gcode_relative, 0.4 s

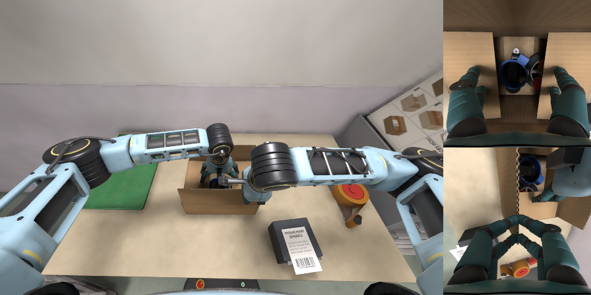R 342 -84 202, 29 0 -96, 96 -1 29, 0, tips 19 -4 130, 19 6 130, -19 6 130, -19 -5 130. L 442 7 110, 11 0 -99, -1 -100 0, 112, tips 19 66 131, 19 -66 131, -19 -64 132, -19 66 131. Base. Head 0 50. Camera 129 0 641, 65 0 -76, 0 -100 0

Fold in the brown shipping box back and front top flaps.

T1 G91 G1 X32.5 Y-0.3 Z-12.2 A0.1 B-9.3 C0.0 S0.0
T1 M100 (index) 0.0 -1.0 0.0
